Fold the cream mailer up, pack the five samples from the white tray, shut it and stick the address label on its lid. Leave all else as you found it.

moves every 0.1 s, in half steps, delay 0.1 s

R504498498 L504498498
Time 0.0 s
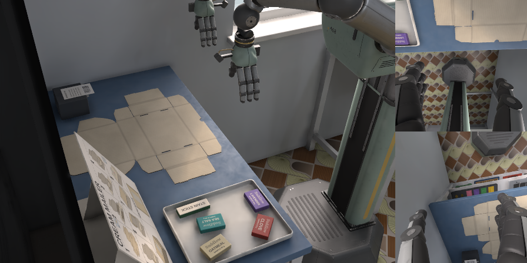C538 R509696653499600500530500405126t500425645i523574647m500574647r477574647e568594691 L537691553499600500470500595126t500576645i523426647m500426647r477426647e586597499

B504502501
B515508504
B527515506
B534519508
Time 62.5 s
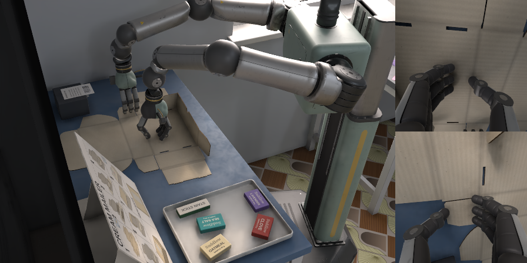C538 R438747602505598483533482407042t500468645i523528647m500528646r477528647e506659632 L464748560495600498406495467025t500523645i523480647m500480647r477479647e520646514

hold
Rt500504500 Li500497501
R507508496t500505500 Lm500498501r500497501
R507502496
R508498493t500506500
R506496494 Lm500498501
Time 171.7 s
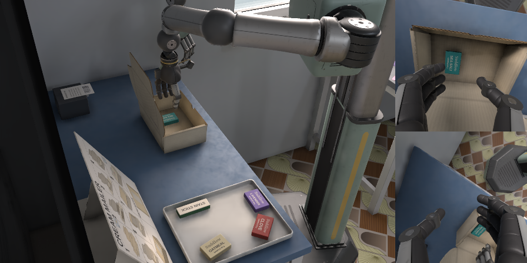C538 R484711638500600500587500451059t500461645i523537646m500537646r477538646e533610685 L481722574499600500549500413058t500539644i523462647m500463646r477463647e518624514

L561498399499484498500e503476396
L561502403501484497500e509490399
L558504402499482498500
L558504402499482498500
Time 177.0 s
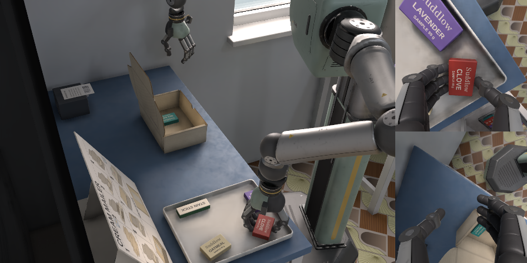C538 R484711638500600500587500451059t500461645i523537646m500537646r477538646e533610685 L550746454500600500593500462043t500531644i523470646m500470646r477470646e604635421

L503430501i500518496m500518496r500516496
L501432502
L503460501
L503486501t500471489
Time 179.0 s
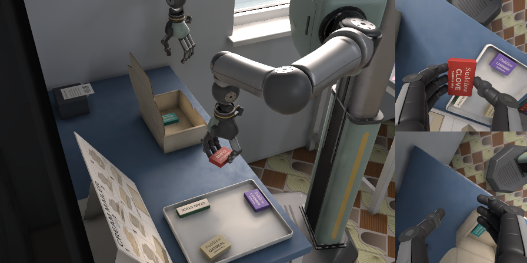C538 R484711638500600500587500451059t500461645i523537646m500537646r477538646e533610685 L518723508501600499572499431042t500530644i523470647m500470646r477470646e541624448

L449496590501518502500
L450496589500516500500e439488593
L449494590501516502500e445474600
L447492590501516502500e453478598
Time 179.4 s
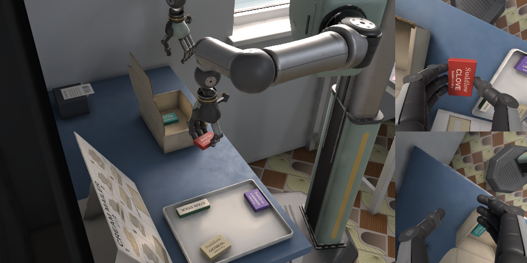C538 R484711638500600500587500451059t500461645i523537646m500537646r477538646e533610685 L506723528501600500563499422042t500530644i523470647m500470646r477470646e527621468

L449492590501516502500
L449494590501516502500
L449494590501516502500
L449498587501518502500
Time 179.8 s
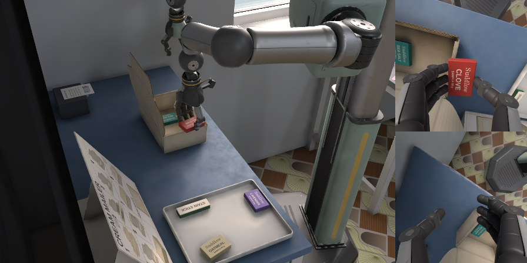C538 R484711638500600500587500451059t500461645i523537646m500537646r477538646e533610685 L494722549500600500553499415042t500530644i523470647m500470646r477470646e520620489

L454510579501518502500e484510593
L462520568501514502500e490516585
L478516539501508502500e496510555
L496504509e500502521
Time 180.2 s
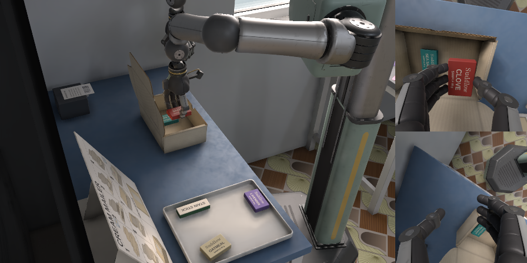C538 R484711638500600500587500451059t500461645i523537646m500537646r477538646e533610685 L485725565500600500543500410042t500530644i523470647m500470646r477470646e517622507

L503498496e500502500
Le499506498
hold
hold
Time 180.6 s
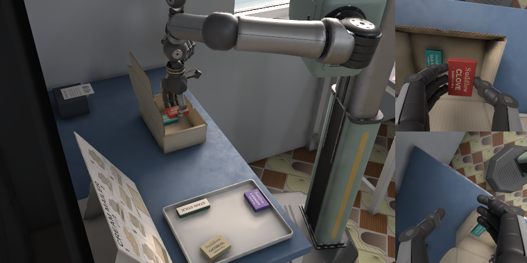C538 R484711638500600500587500451059t500461645i523537646m500537646r477538646e533610685 L485725565500600500543500410042t500530644i523470647m500470646r477470646e517623506

hold
hold
L503498496
L503498494
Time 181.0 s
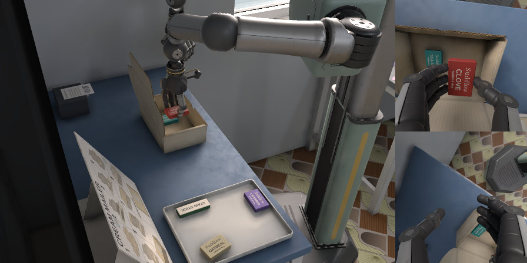C538 R484711638500600500587500451059t500461645i523537646m500537646r477538646e533610685 L485725566500600500543500410042t500530644i523470647m500470646r477470646e517623506

hold
hold
hold
L499536498500502500500
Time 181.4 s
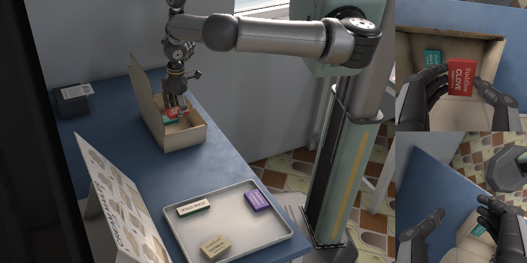C538 R484711638500600500587500451059t500461645i523537646m500537646r477538646e533610685 L485725565500600500543500410042t500530644i523470647m500470646r477470646e517623506

L499574498
L501590497500502500500
L502584499
L504560498e501538518
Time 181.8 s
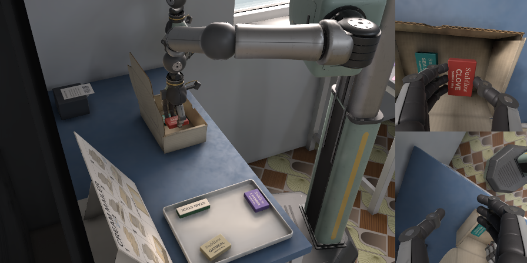C538 R484711638500600500587500451059t500461645i523537646m500537646r477538646e533610685 L484741565501600500541499409042t500530644i523470647m500470646r477470646e517635509

L504534498t500479494i500512497m500512497r500511497e502518512
L502512499t500493498i500504499m500504499r500504499
Lt500501500i500499500m500499500r500499500
hold
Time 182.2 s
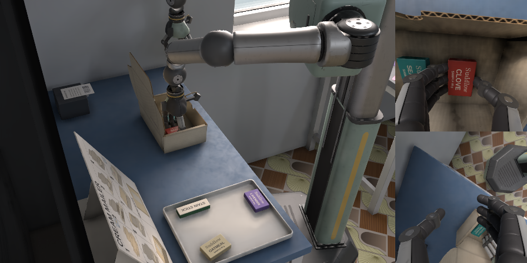C538 R484711638500600500587500451059t500461645i523537646m500537646r477538646e533610685 L484748565500600500541500409043t500531644i523470647m500470646r477470647e517637511

Li500499500m500499500r500499500
Lt500500499i500499500m500499500r500499500
L504498498t500502500i500497500m500497500r500497500
Lt500504500i500496500m500496500r500496500
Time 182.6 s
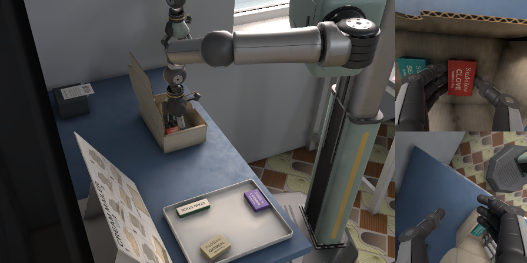C538 R484711638500600500587500451059t500461645i523537646m500537646r477538646e533610685 L484748565500600500541500409047t500533644i523468647m500468646r477468647e517637510

Lt500504500
hold
hold
Lt500501501
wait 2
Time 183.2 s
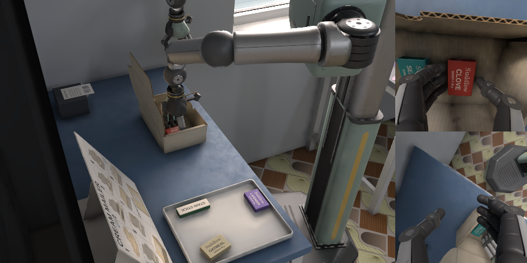C538 R484711638500600500587500451059t500461645i523537646m500537646r477538646e533610685 L484748565500600500541500409054t500537645i523465647m500465646r477465647e517637510

L502462499
L502426499
L503410496
L508414493t500502500i500498500m500498500r500498500
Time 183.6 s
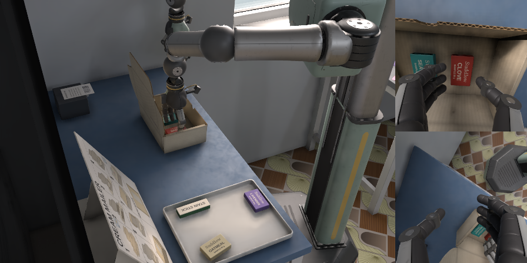C538 R484711638500600500587500451059t500461645i523537646m500537646r477538646e533610685 L484735565500600500541500409054t500537645i523465647m500465646r477465647e517629507

L515420474500498500500e504448466
L528438451499496498500r500498500e507456446
L539462424499494498500e512472425
L550486407500494500500e518488404
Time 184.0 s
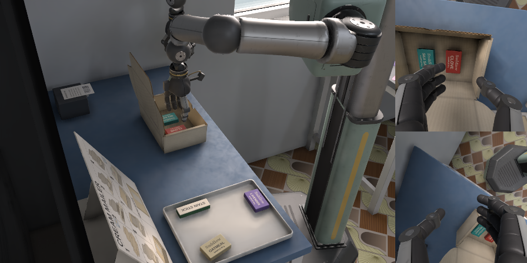C538 R484711638500600500587500451059t500461645i523537646m500537646r477538646e533610685 L489722555500600500544500410057t500538645i523463647m500463646r477463646e519620494

L554498402502496499500e524494402
L554502402501496497500
L552504403499494498500
L550504404500494500500
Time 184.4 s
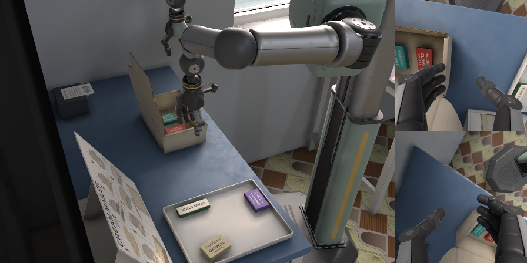C538 R484711638500600500587500451059t500461645i523537646m500537646r477538646e533610685 L500722534500600500547500412058t500538645i523463647m500463646r477463646e526619472

L548504401500494500500e550496411
L545504398499494498500
L541502396499494498500
L535500397500496500500
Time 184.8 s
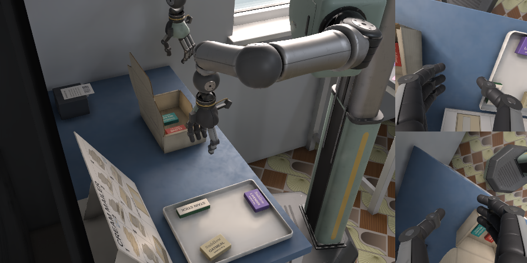C538 R484711638500600500587500451059t500461645i523537646m500537646r477538646e533610685 L510723512500600500551500414058t500538645i523463647m500463646r477463646e538619453

L531500394500496500500
L525498395500494500500e578500430
L520496394500494500500e580500438
L514496392500494500500e581504444
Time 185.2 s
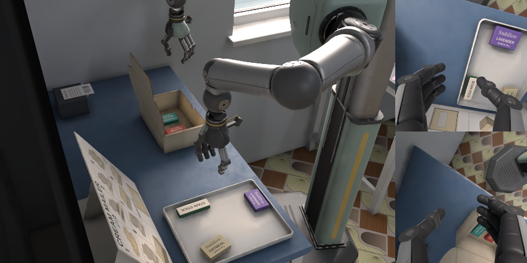C538 R484711638500600500587500451059t500461645i523537646m500537646r477538646e533610685 L515723492500600501554501416058t500538645i523463647m500463646r477463646e551619440

L509494391500494500500
L507494391
L505494392497496499500
L504494391497494499500
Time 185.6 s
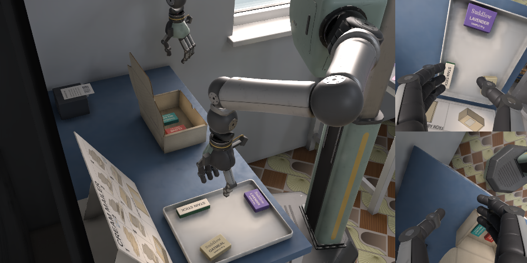C538 R484711638500600500587500451059t500461645i523537646m500537646r477538646e533610685 L517722465500600501557500418058t500538645i523463647m500463646r477463646e573622427

L502496392498494501500
L502504394498494501500e539510488
L504526411498494501500e521508493
L502544433500494500500e505514497
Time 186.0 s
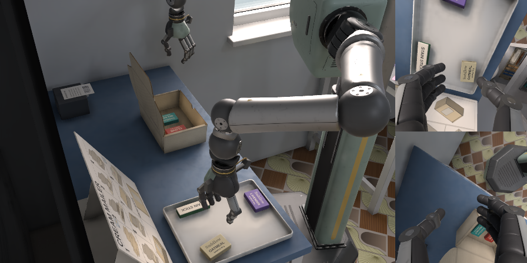C538 R484711638500600500587500451059t500461645i523537646m500537646r477538646e533610685 L517724442500600500561500421058t500538645i523463647m500463646r477463646e583625424

L500534463e496512500
L501510490
hold
L504496503498500501500
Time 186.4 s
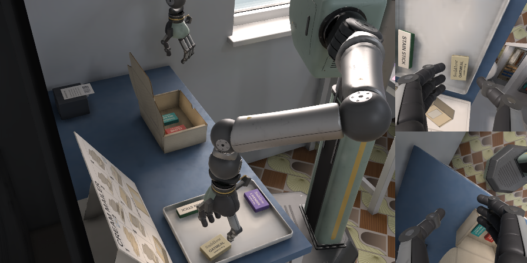C538 R484711638500600500587500451059t500461645i523537646m500537646r477538646e533610685 L518729437501600501562500421058t500538645i523463647m500463646r477463646e583626424

L501502502
L496524505
L492548507500502500500e472518506
L492560507e472528506
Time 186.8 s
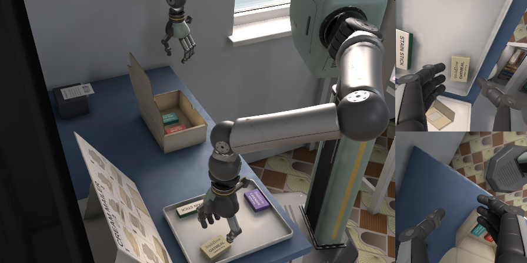C538 R484711638500600500587500451059t500461645i523537646m500537646r477538646e533610685 L517734438501600500561500421058t500538645i523463647m500463646r477463646e580628424

Re496502497 L497558504e481530506
L501546502e485524506
L502532504
L497518506
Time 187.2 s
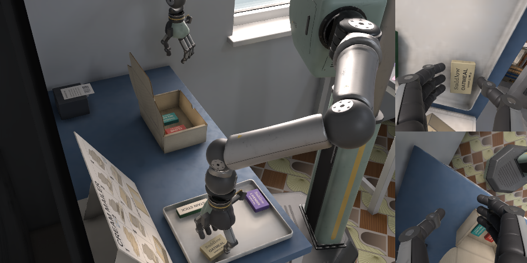C538 R484711638500600500587500451059t500461645i523537646m500537646r477538646e533610685 L516745438501600500561500421058t500538645i523463647m500463646r477463646e577633425

L494510510
L493506513
L495506512i500502500m500502500r500502500
L500502504i500505500m500505500r500505500
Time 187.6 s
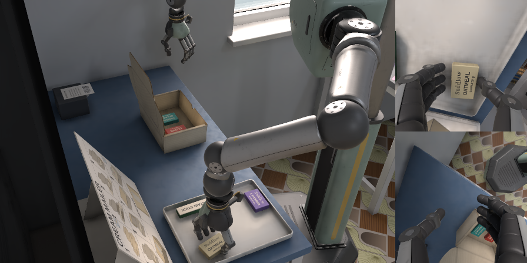C538 R484711638500600500587500451059t500461645i523537646m500537646r477538646e533610685 L514747441500600500561500421058t500539645i523463647m500463646r477463646e574634426

L505500497i500509500m500508500r500509500
L508498493t500499500i500502500m500502500r500502500
L508498493t500490499i500503500m500503500r500503500
Lt500499500
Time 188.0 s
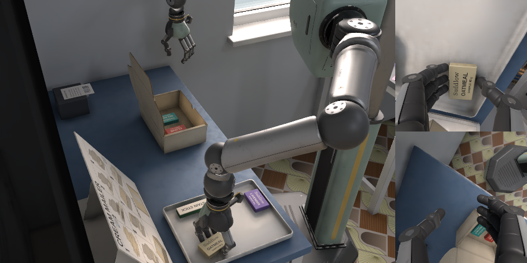C538 R484711638500600500587500451059t500461645i523537646m500537646r477538646e533610685 L515748440500600500561500421051t500537645i523468647m500468646r477468647e575634426

Lt500496500i500505500m500505500r500505500
Lt500496500i500505500m500505500r500505500
L502494499
L502470499t500493498i500503499r500503499
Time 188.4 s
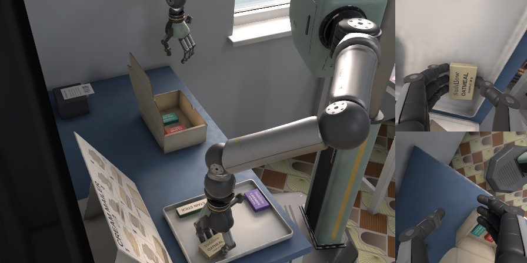C538 R484711638500600500587500451059t500461645i523537646m500537646r477538646e533610685 L515747439500600500561500421045t500534645i523472647m500472647r477472647e575634426

L503442501t500480495i500509498m500509498r500509498
L501428502t500469490i500515496m500515496r500515496
L503432501t500469488i500517495m500516495r500516495
L501458502500502500500t500469489i500518495m500518495r500518495
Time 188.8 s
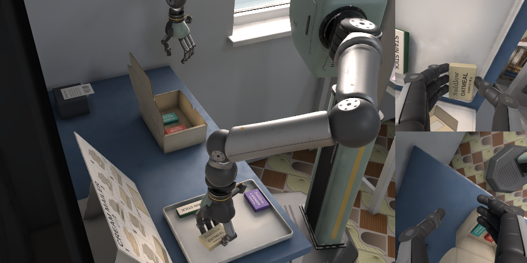C538 R484711638500600500587500451059t500461645i523537646m500537646r477538646e533610685 L515734439500600500561500421042t500531644i523472647m500472647r477472647e580631424

L501486502t500471490
Lt500473491i500517496m500517496r500517496
Lt500474491m500516496
Li500516496r500516496
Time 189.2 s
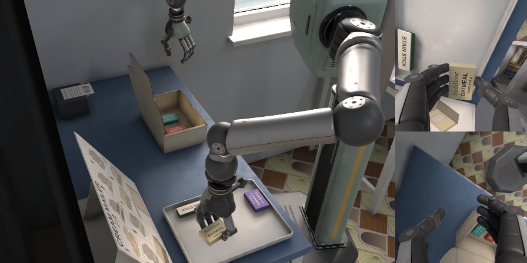C538 R484711638500600500587500451059t500461645i523537646m500537646r477538646e533610685 L515733439500600500560500420042t500531644i523472647m500472647r477472647e581630424

Lt500475492
L502498504m500515496r500515496
Li500515496
hold
Lt500476492
hold
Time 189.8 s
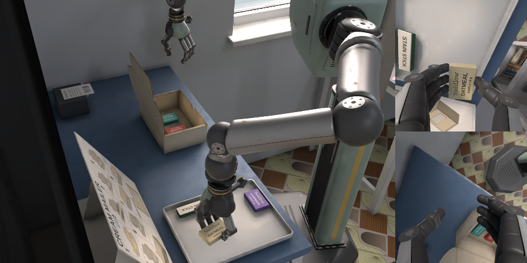C538 R484711638500600500587500451059t500461645i523537646m500537646r477538646e533610685 L515733440500600500560500420042t500532644i523472647m500472647r477472647e580630424

hold
L502460520
L502428545500504500500
L498440576e479476507
L497470604499504498500
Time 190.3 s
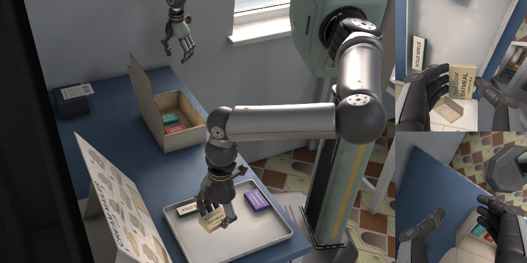C538 R484711638500600500587500451059t500461645i523537646m500537646r477538646e533610685 L515723448500600500559501419042t500532644i523472647m500472647r477472647e580627424

L497490616499506498500
L498500613
L496502614500504500500
L496502614500506500500e423492538
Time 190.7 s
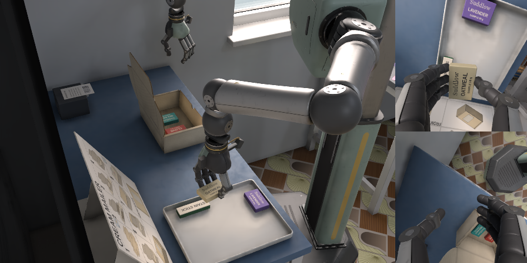C538 R484711638500600500587500451059t500461645i523537646m500537646r477538646e533610685 L513722473500600499556499417042t500532644i523472647m500472647r477472647e566626430

L499504615502506499500e418494547
L496502614502504499500e418496554
L491502612500504500500e415496565
L486502612500504500500e415488574
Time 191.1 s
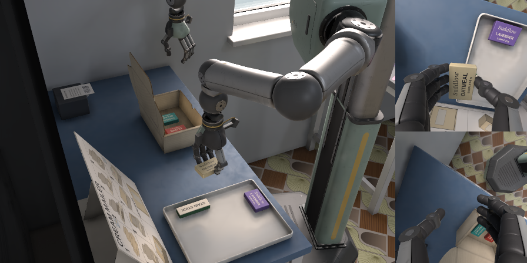C538 R484711638500600500587500451059t500461645i523537646m500537646r477538646e533610685 L511723498500600499553499415042t500532644i523472647m500472647r477472647e548625442

L482500613501506502500e417480586
L477498608e425486589
L472498604500504500500e433498591
L469498606502506499500e440504594
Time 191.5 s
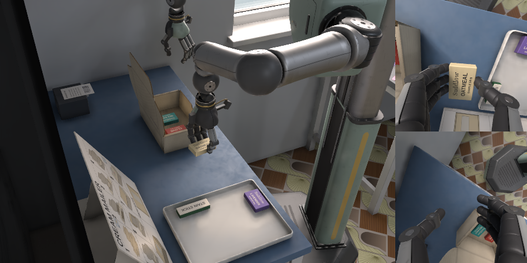C538 R484711638500600500587500451059t500461645i523537646m500537646r477538646e533610685 L506723523500600499550500414042t500532644i523472647m500472647r477472647e531622461

L463494604e449504594
L457492605501504502500e454498600
L455494602501506502500e462482614
L453494601501506502500e470480617
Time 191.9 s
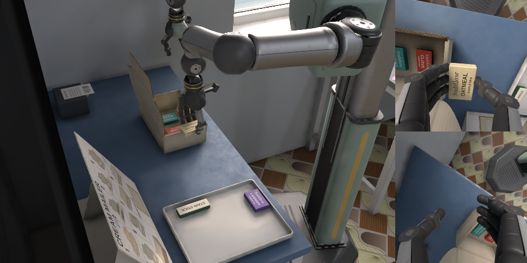C538 R484711638500600500587500451059t500461645i523537646m500537646r477538646e533610686 L497723546501600500547500412042t500532644i523472647m500472647r477472647e521620484

L452492599501504502500
L453492601501504502500
L453494601501506502500
L453498598501506502500
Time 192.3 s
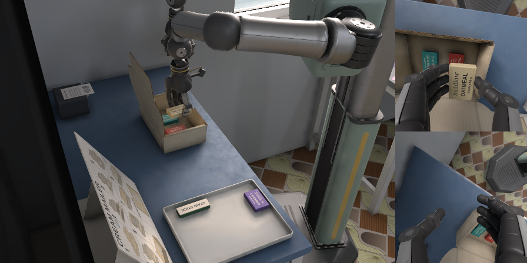C538 R484711638500600500587500451059t500461645i523537646m500537646r477538646e533610685 L486722569501600500544500410042t500532644i523472647m500472647r477472647e518621508

L456510590501504502500
L462520580501504502500
L479514545
hold
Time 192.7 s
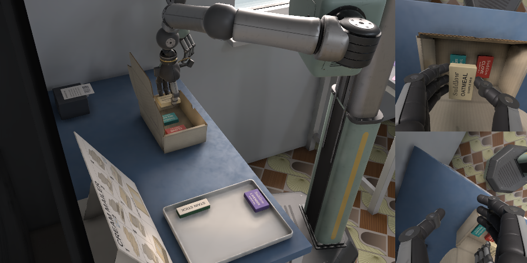C538 R484711639500600500587500451059t500461645i523537646m500537646r477538646e533610685 L478725585501600500541500409042t500532644i523472647m500472647r477472647e520626530

L502498495
L503498494501500502500
L503504496
L502530499
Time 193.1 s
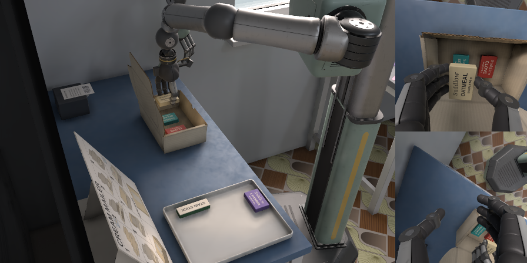C538 R484711638500600500587500451059t500461645i523537646m500537646r477538646e533610685 L478725585500600500541500409042t500532644i523472647m500472647r477472647e520626529

L503558501e504536520
L504570498
L504566498
L503550496
